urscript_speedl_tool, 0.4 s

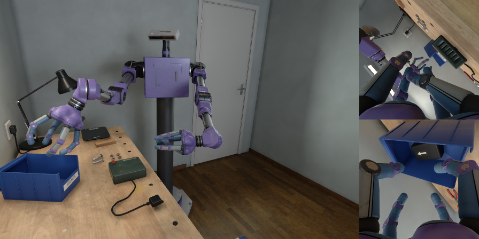R -505 352 728, -49 79 -37, 62 1 -78, 95, tips 0 -58 179, 57 0 178, 0 57 179, -57 0 179. L -85 442 962, -99 13 -1, 13 99 -1, 0, tips 0 -29 160, 32 -5 189, -1 -38 191, -32 -4 189. Camera 545, 1 30 95, 100 -3 0

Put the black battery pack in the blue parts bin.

speedl(in_tool([0.041, 0.002, -0.071, 0.00, 0.00, 0.00]), a=5) # right
rq_move(131) # right
set_thumb([0.000, 0.000, 0.000]) # right
set_index([0.000, 0.000, 0.000]) # right
set_middle([0.000, 0.000, 0.000]) # right
set_ring([0.000, 0.000, 0.000]) # right
speedl(in_tool([0.000, 0.000, 0.000, 0.00, 0.00, 0.00]), a=5) # left
rq_move(255) # left
set_thumb([0.000, 0.004, 0.002]) # left
set_index([0.000, 0.000, 0.000]) # left
set_middle([0.000, 0.005, -0.001]) # left
set_ring([0.000, 0.000, 0.000]) # left
